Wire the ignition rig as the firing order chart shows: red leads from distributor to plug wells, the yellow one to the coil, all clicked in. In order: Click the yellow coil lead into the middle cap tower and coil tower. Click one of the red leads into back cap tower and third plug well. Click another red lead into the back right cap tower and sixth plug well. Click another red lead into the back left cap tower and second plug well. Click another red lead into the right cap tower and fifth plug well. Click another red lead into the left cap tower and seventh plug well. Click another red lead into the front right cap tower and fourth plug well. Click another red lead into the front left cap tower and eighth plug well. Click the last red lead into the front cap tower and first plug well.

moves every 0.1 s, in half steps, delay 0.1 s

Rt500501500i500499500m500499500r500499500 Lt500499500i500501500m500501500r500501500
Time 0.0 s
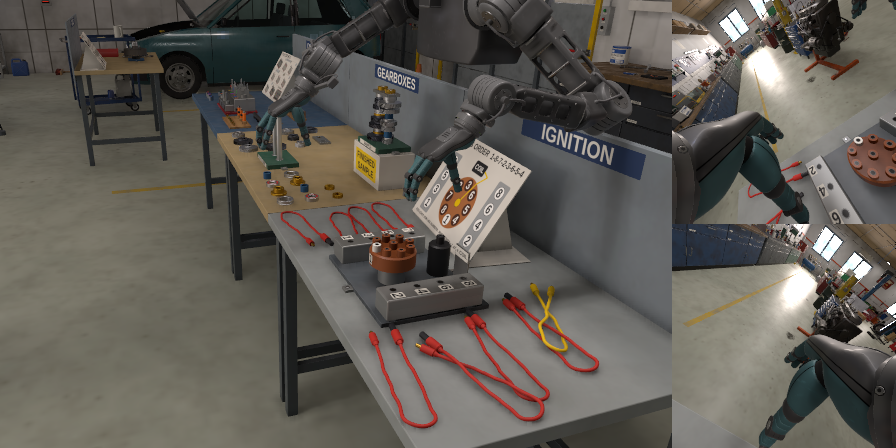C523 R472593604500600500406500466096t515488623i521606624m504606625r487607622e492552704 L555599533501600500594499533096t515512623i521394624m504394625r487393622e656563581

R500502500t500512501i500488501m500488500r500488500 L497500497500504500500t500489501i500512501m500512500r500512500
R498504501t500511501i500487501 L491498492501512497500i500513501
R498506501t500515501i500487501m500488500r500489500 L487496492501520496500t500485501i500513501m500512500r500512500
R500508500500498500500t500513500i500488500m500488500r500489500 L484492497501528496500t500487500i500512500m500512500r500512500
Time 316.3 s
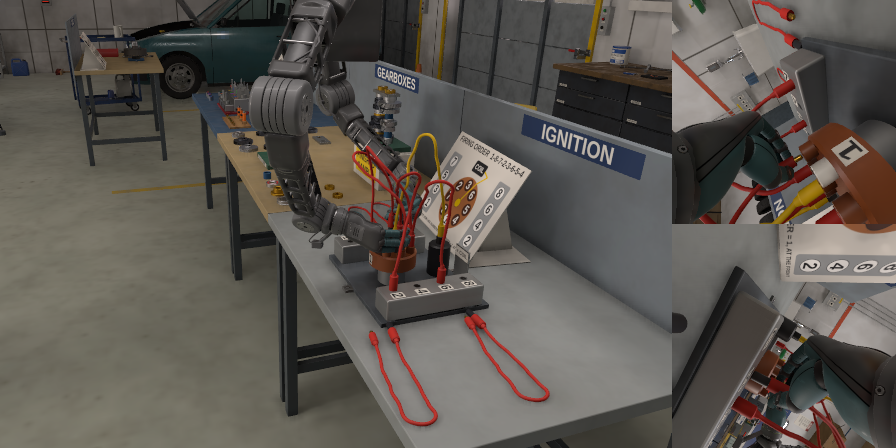C523 R543643604435512425576504435013t515533625i522560626m504561625r487556622e503583710 L542637557587518545455491589010t515464624i521439626m504439625r487444622e478550508

Rm500495498
hold
hold
hold
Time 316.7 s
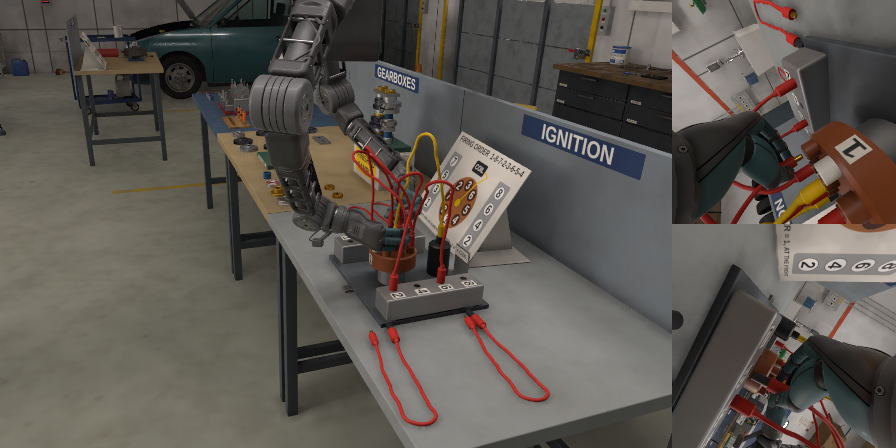C523 R543642604435512425576504435014t515532625i522561627m504561625r487556622e503583710 L542637556587518546455491589010t516465624i521439626m504440625r487445621e478550508

hold
hold
hold
L498500501
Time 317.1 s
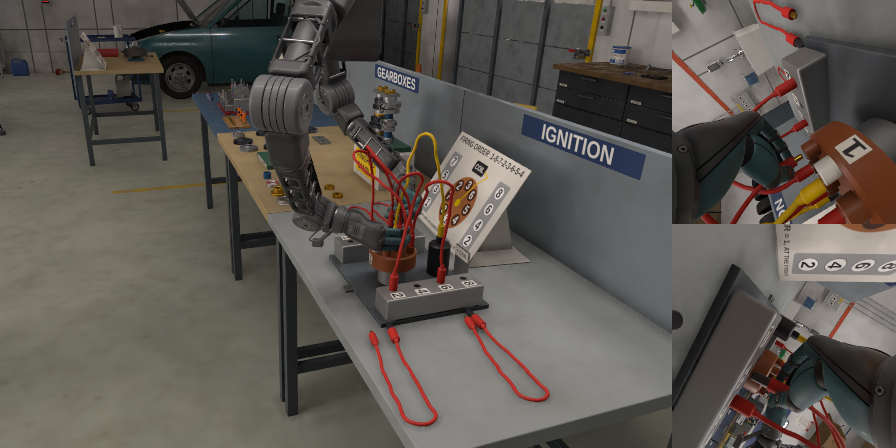C523 R543642604435512425576504435014t515532625i522561627m504561625r487556622e503583710 L542637556587518546455491589010t516464624i521439626m504440625r487445621e478550508

R507502502 L494502500
R512506504 L489504499
R512508504 L493508498
R505510503 L497508499
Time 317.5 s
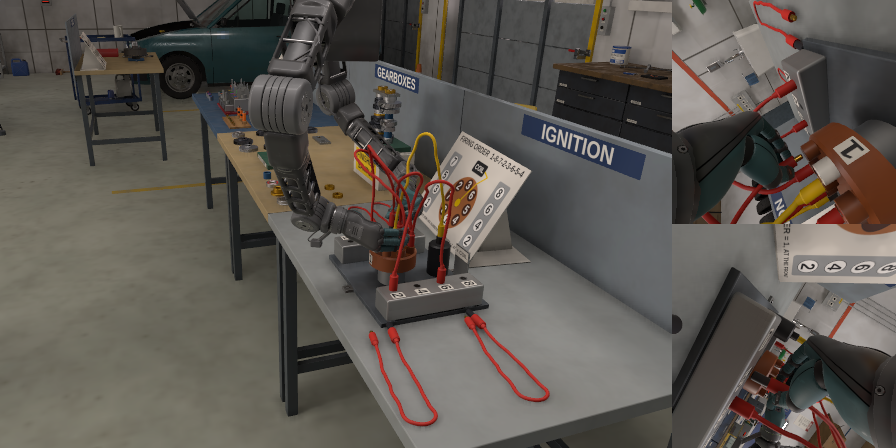C523 R544643605435512425576504435014t515532625i522561627m504561625r487556622e504583709 L541637556587518545455491589010t516465624i521439626m504440625r487445621e477550508

R501510502 L500510500
R498510501 L500510500
hold
hold
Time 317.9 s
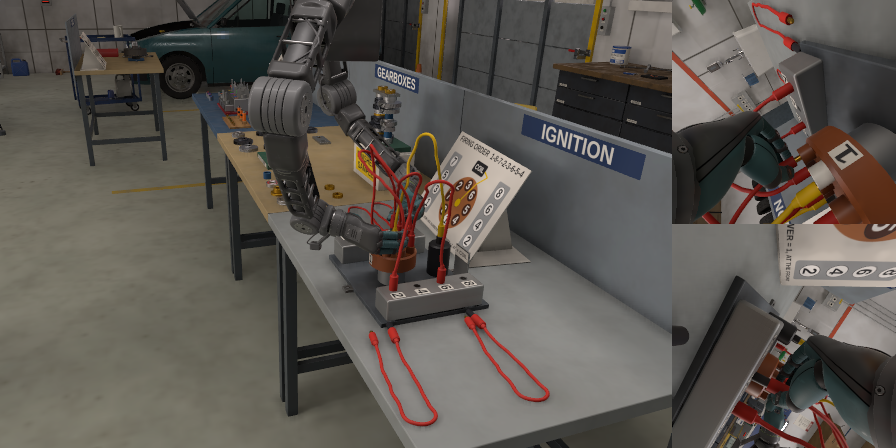C523 R545645605435512425576504435014t515532625i522561627m504561625r487556622e504583708 L541639556587518545455491589010t515464624i521439626m504440625r487444622e477551509

hold
R500500500
Rt502524492i498485495m501494498 Lt503474489i499517493m500507497
R497502499499500498500t503529488i498482492m501492497 L503504501501500502500t504467484i499522491m501509496
R494506496501500496500t503530488i498481492 L504508501501500504500t504466483m501510496
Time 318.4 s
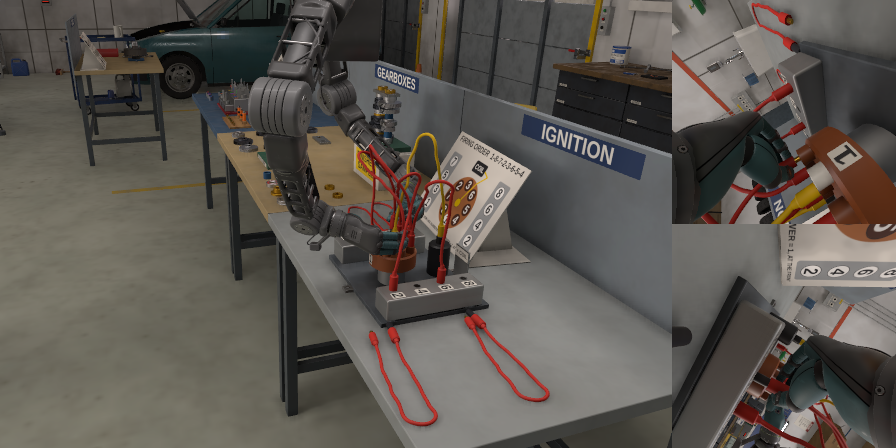C523 R544645605435512425576504435013t515533625i521560627m504561625r487556622e504583708 L541639556587518545455491589009t515464624i521440626m504440625r487444622e477551509

R494516496r500497499e506502494 L504514501
R497526499i500481493e516500491 L501518502r500502500
R501530504 L499522503i498523490
R496534508t506533486i500480492m500491496r501493497 L497524503t506465482m500511495
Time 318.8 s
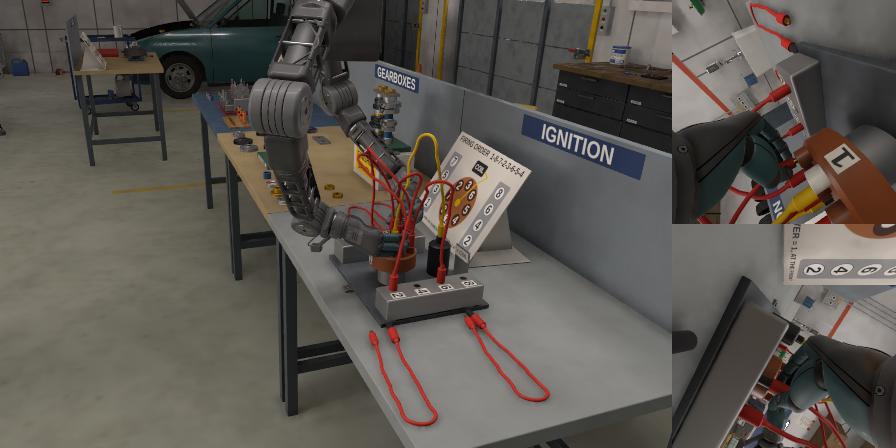C523 R544648604435513425576502435013t510532625i521559626m504561625r486557623e506583707 L541640556587517545455491589009t512464624i522441626m504439625r487443623e477552510

R494534508t509537484i499478491m500490496 L495524504
R494532508t512540481i499477489m501489495r502492497 L496524506
R494532508504500501500m501489495
R492532509i494479490m501489495 L498520507r501508497
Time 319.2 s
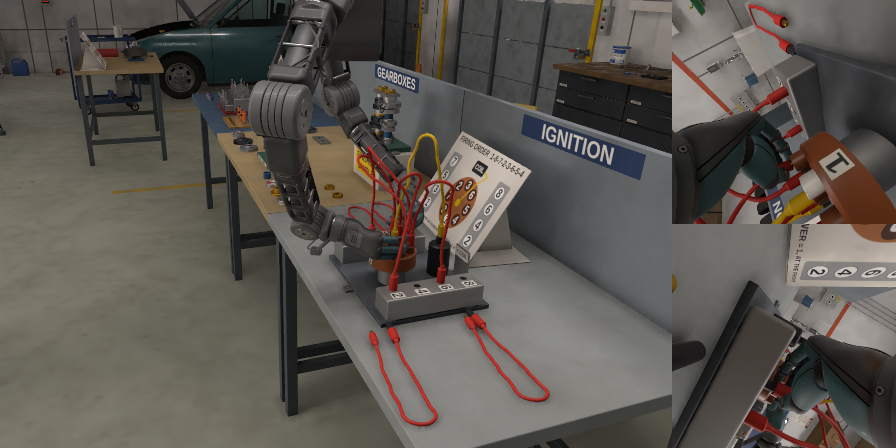C523 R545650604435511425575501434012t503532624i519558626m504560625r486558623e507583704 L541642556587517545455492589008t507464623i523442625m503440625r487443623e477553511

R492528509i500477490 L498518507502500506500
L498518507
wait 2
L501514510
L507510515
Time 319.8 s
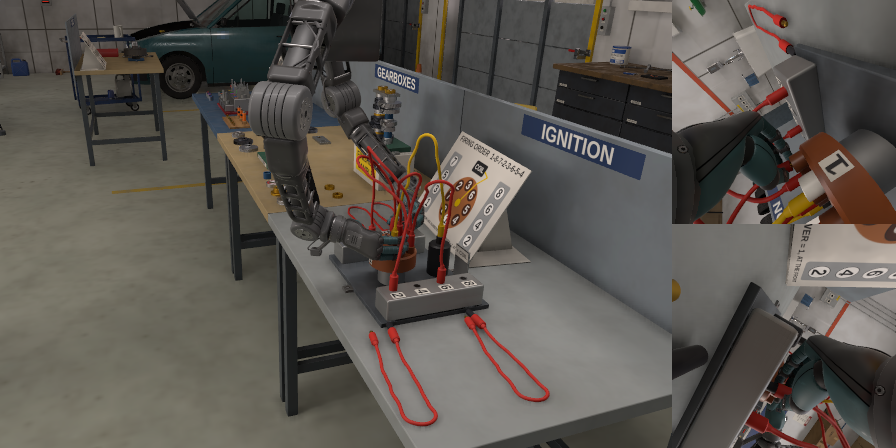C523 R545650604434511425575500434011t502532624i523557626m504560625r486558623e507584703 L541642555588517545456492589008t507465623i523443625m503440625r486444623e477553510

L506510517
L502512518
L497512518
L493514517
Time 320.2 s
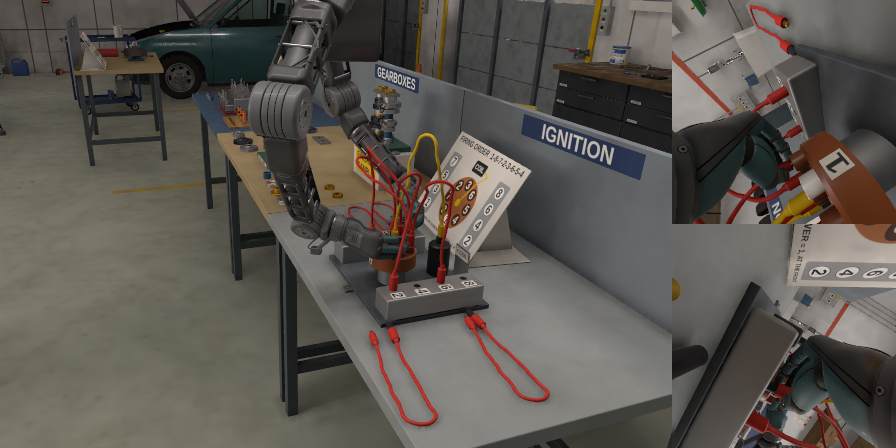C523 R545650603434511425575500434012t502532624i523556626m504559625r486558623e507584704 L541642556588518545456492589008t507465623i523442625m503440625r486444623e477553510

L491514511
L492514507
L495516504
L498516501
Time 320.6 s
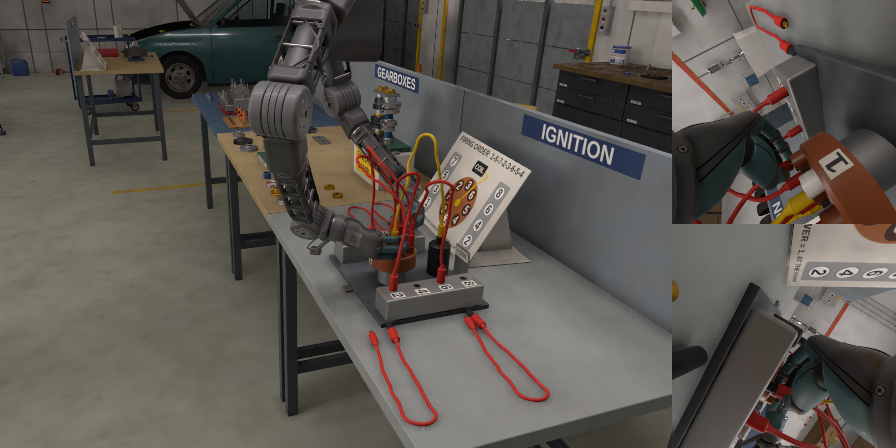C523 R545650604434511425575500434011t502532624i523557626m504559625r486558623e507584703 L541642556588517545456492589008t508464623i523442625m503440625r486444623e477553510

L502516499
L504516501
L506516504
L507516508
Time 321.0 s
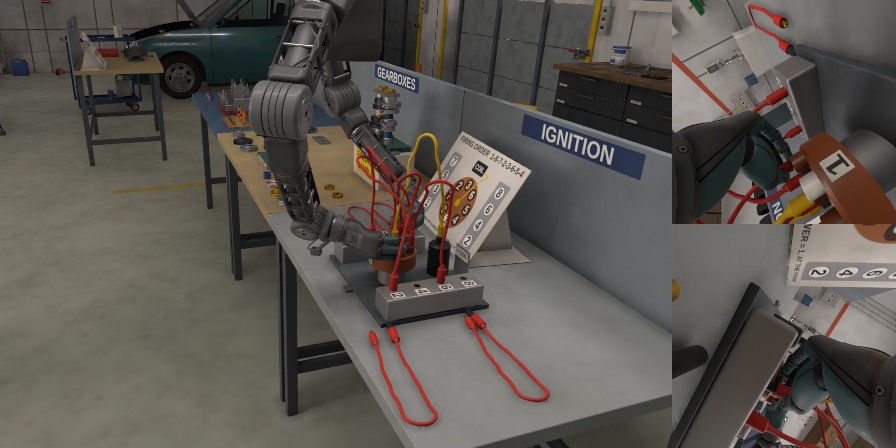C523 R545650604434511425575500434011t502532624i523557626m504560625r486558623e507584703 L541642555587517545455491589008t507466623i523444625m503441624r486445622e477553510

L506516511
L502516514
L502518512
L499518511
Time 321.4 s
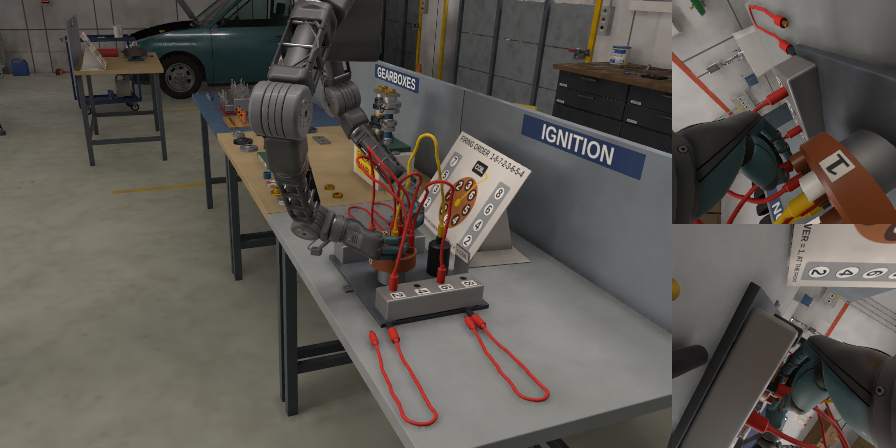C523 R545650604434511425575500434011t502532624i523557626m504560625r486558623e507584704 L541642555588518545456492589008t507466623i523444625m503441624r486444622e477553510

hold
hold
R490518509
R492508509
R492500509
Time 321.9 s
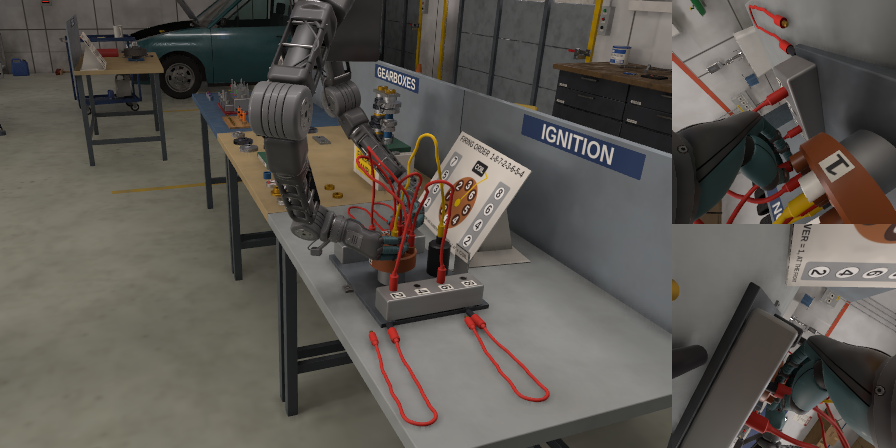C523 R545649604435511425575500434012t503532624i523557626m504560625r486557623e507584705 L541642555588517545456492589008t507466623i523444625m503441624r486444622e477554510

R494494506
R496494506
hold
hold
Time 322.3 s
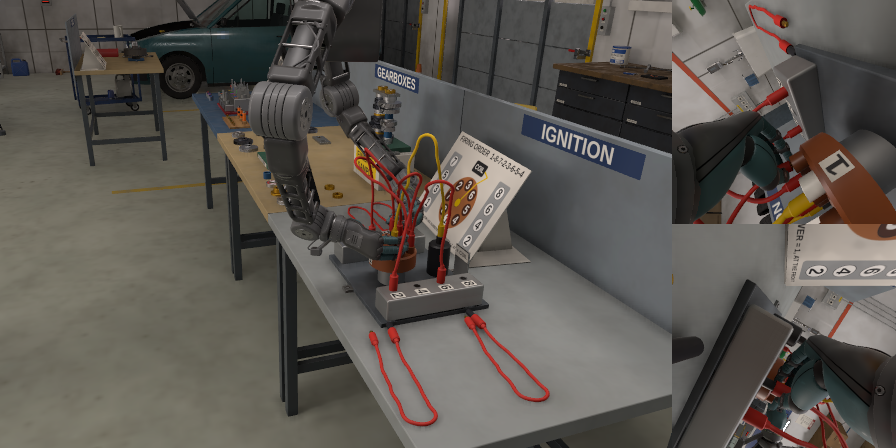C523 R544648604435513425576502434012t507532624i524559626m504560625r487555623e506584707 L541642555588518545456492589008t507466623i523444625m503441624r486444622e477554510

R499498504
hold
R499500504 L501512508t512466485i497517493m501508497r502506497
R499504504 L499504504t510481494i498507497m501502499r501498499
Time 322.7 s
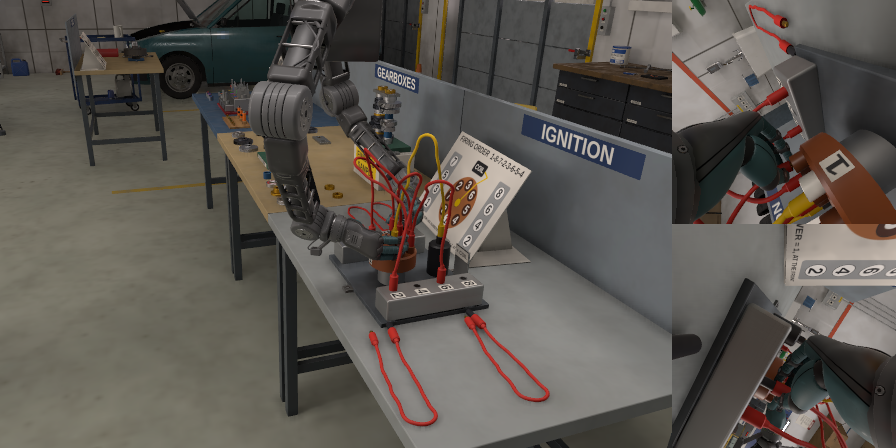C523 R544648604435513425576502435012t507532624i524559626m504560625r487555622e506583707 L541642555587518545456491589008t507466623i523443625m504441625r487444622e477553510

R499506504 L501498502500500500500t508500500i498496500m501495500r501495499
L502494499496498495500t507507501i499491500m500493500r500491499
L502492499492498490500t507508501i499492500m500493501r500490500
L502492499490498489500t506507500i499493500m500496500r500493500
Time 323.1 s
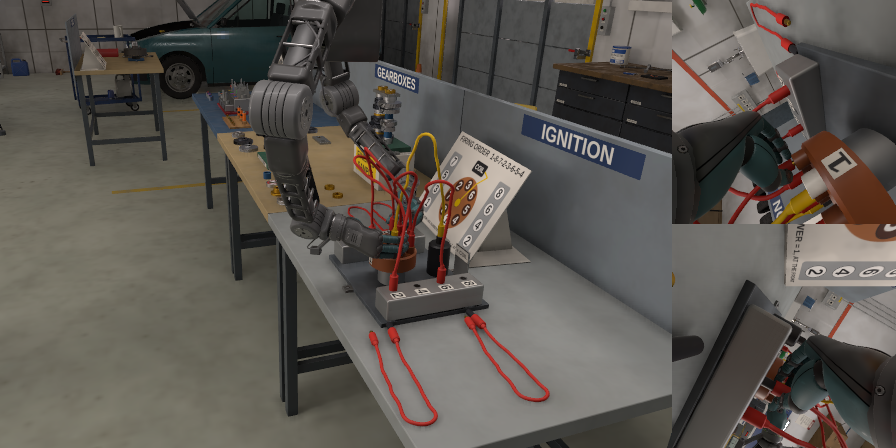C523 R544648604435513425576502435012t507532624i524559626m504560625r487555622e506584707 L541640555587517546454495589021t514471624i521436625m504435625r487436621e477553510

L499496503492498490500t504504500i500498500m500499500r500497500
Lt501501500
Lt498499500
Li500501500
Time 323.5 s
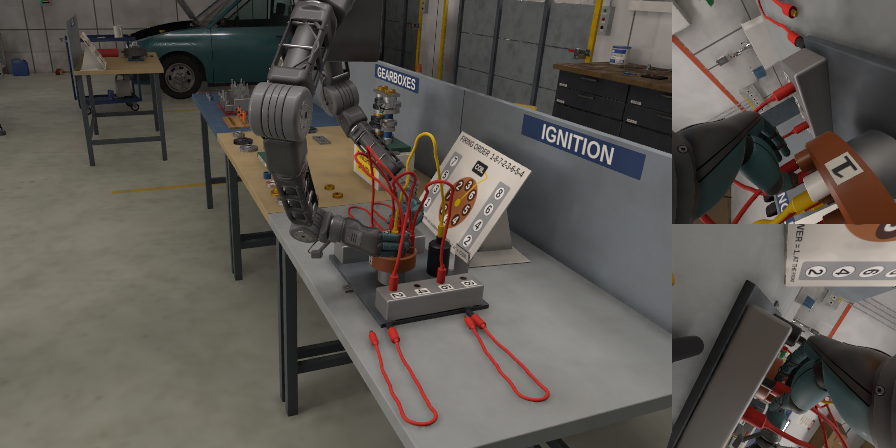C523 R544648604435513425576502435012t507532624i524559626m504560625r487555622e506583707 L541639556588514546453500588025t516474624i521433625m504433625r487433621e477554511

hold
hold
Lt500499500
hold
L500502500
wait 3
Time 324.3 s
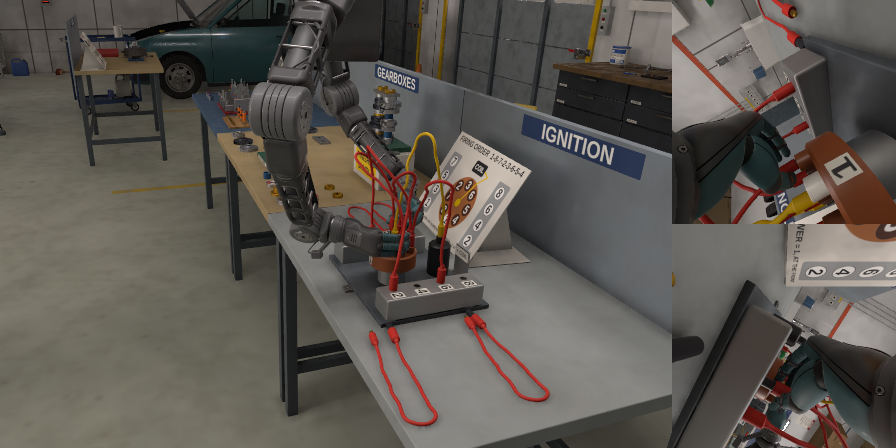C523 R544648604435513425576502435012t507532624i524559626m504560625r487555622e506583707 L541640556588514546453500589024t515472624i521434625m504433625r487433621e477554511

L504502505t500496500i500504500m500504500r500505500
L507502508
Lt500496500i500504500m500504500
L501500504t500502500i500504500m500504500r500505500
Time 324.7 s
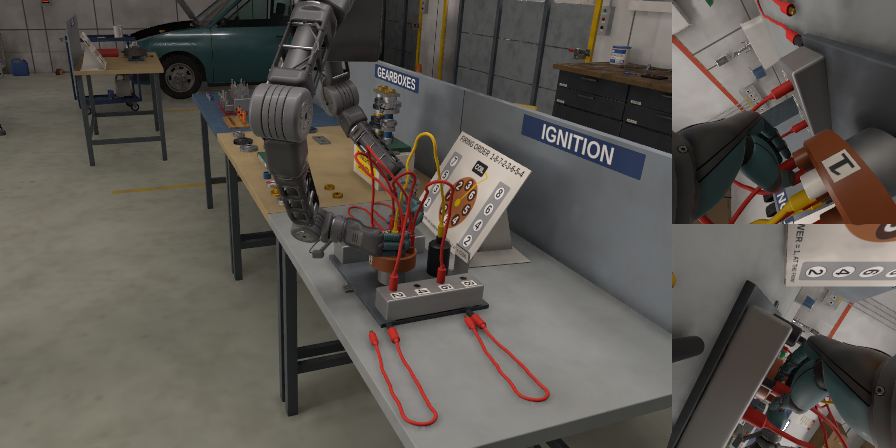C523 R544648604435513425576502435012t507532624i524559626m504560625r487555622e506583707 L542640557588514546453500589017t515470624i521438625m504438625r487438621e477555511

Li500504500m500504500r500505500e491502505
Li500504500m500504500r500505500
Li500505500m500504500r500505500
L500502500500500500500i499500500m500504500r500505500
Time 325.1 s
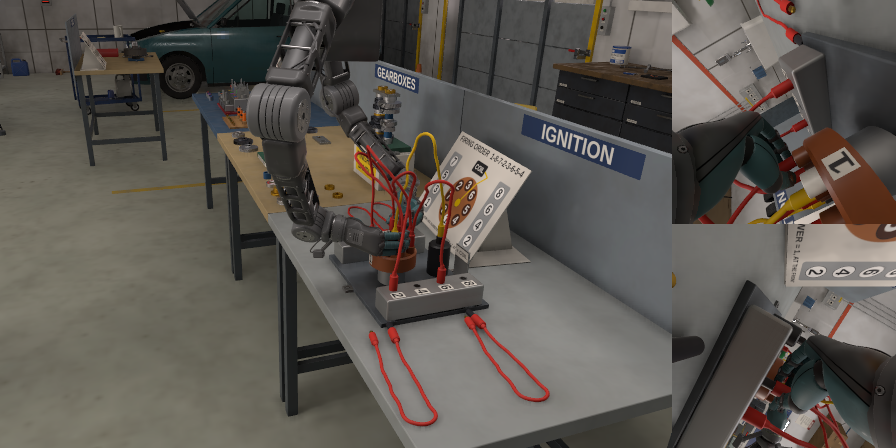C523 R544648604435513425576502435012t507532624i524559626m504560625r487555622e506583707 L542640557588514546454500589015t515472624i521442626m504442625r487444622e476555512

Li500499500m500505500r500505500
Lm500505500r500504500
Lt500496499i500503499m500500499r500502500
Lt501488497i500508498m500502498
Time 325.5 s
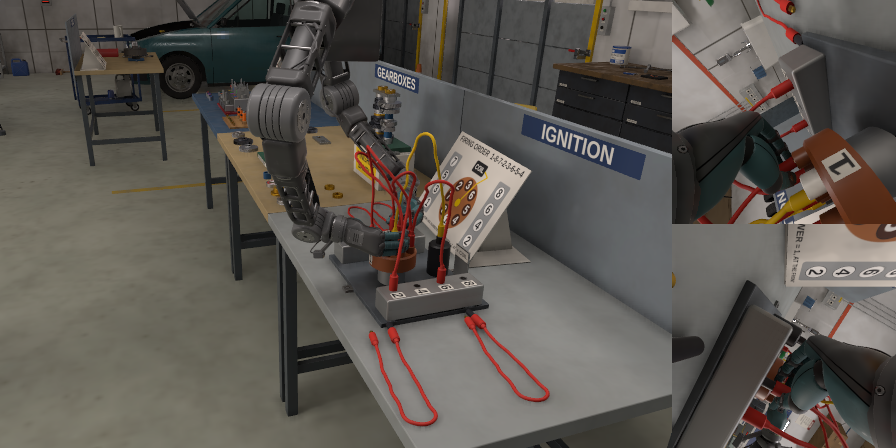C523 R544648604435513425576502435012t507532624i524559626m504560625r487555622e506583707 L542640556588514546454500589014t515472624i521441625m504445626r487449622e476555512

Lt502479494i499512496m500504497
L499502498504500501500t502479493i499512495m500506497
L501506496509500503500t502476491i499515494m501507497
L499512496t503475491m501508497r500501500
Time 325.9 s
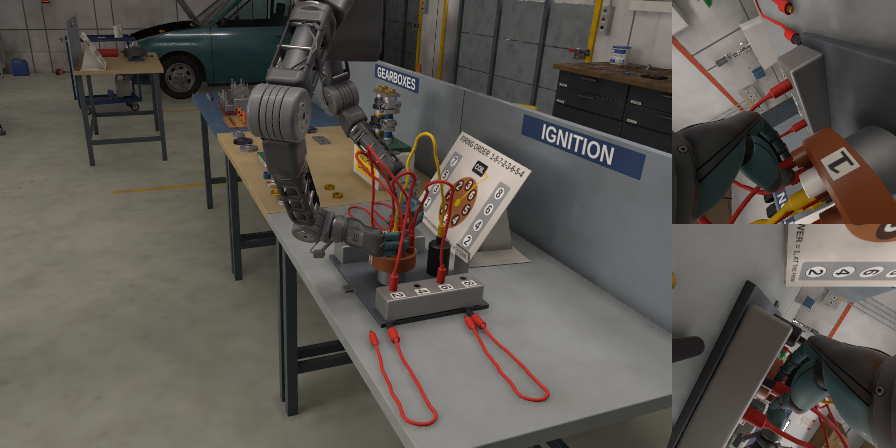C523 R544648604435513425576502435012t507532624i524559626m504560625r487555622e506583706 L543640556588513546454497588009t515468624i520443625m504444625r487448622e476554511

L497516497t504472489i500517493m501509496
L494518500t505468486i499520492m500511495
L494518502t506465484i499522490m501512494r501503499
L492520502i497521491
